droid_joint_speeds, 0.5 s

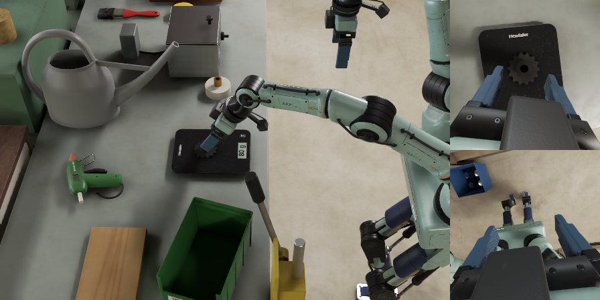R joints -28 3 10 79 -22 104 33, 275 -113 298, 0 0 -100, 0 -100 0, 94. L joints -26 51 -7 49 -19 51 7, 607 -14 80, 48 -15 -86, -30 -95 0, 70. Torso joints 296. Camera 499 1141 1262, 4 -68 -73, -100 -4 -2

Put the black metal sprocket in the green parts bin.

[0.00, 0.00, 0.00, 0.00, 0.00, 0.00, 0.00, 0.00, 0.06, 0.21, 0.02, -0.24, 0.02, 0.01, -0.04, 0.26, 0.000]
